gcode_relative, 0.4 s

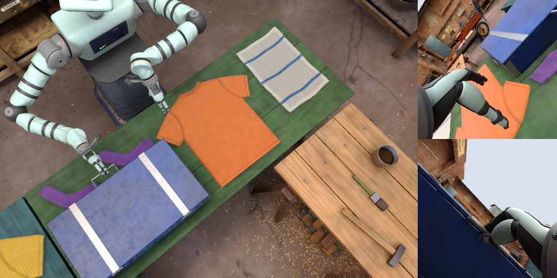R 607 -357 133, 82 2 -58, 58 2 82, 0, tips 13 34 105, 18 45 106, 4 43 105. L 517 -9 212, 0 0 -100, -100 0 0, 81, tips 13 10 103, 18 -89 104, 3 -90 105. Base. Camera 1082 -211 1470, -23 21 -95, 62 79 2

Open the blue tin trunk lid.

T1 M100 (thumb) 1.6 14.3 -7.8
T1 M100 (index) -0.9 -8.7 -4.3
T1 M100 (middle) 0.0 -4.2 -1.9
